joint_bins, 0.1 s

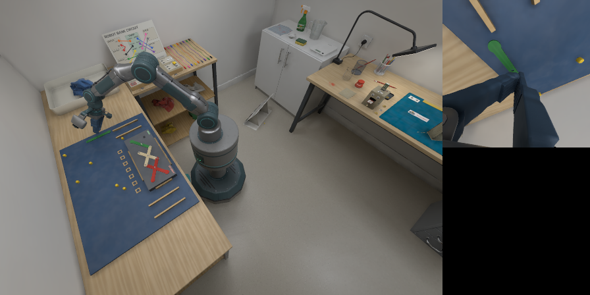R joints 41 34 86 26 40 -10, 605 -403 907, 46 -2 -89, 67 67 33, 0. Torso joints 48. Base. Camera 442 663 1778, -34 -45 -83, -78 63 -2

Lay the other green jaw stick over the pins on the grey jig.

129 133 120 127 130 128 0 128 128 128 128
